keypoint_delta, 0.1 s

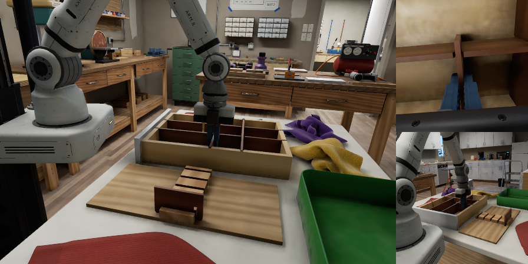R 53 296 688, 0 100 0, 98 0 -18, 5. Camera 345, 1 35 94, 100 -3 0

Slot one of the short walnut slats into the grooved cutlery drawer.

R500501500480501504521501496
